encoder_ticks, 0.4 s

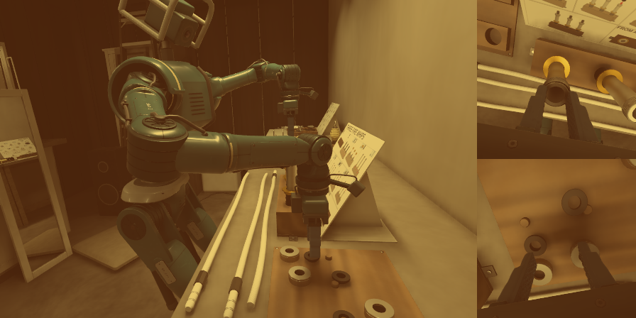R joints 58 60 -72 100 -107 82 38, 443 -314 64, 0 1 -100, 1 -100 -1, 54. L joints 109 40 -104 113 -77 83 71, 407 138 238, 0 0 -100, 0 -100 0, 26. Torso joints 416. Base. Camera 394 -874 388, -18 96 -23, 98 16 -7
2703,2728,1231,3185,830,2982,2481,54,3288,2498,861,3329,1169,2992,2851,26,416,0,0,2048

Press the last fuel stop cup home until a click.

2703,2728,1231,3185,830,2982,2481,54,3286,2499,860,3331,1166,2990,2852,13,416,0,0,2048
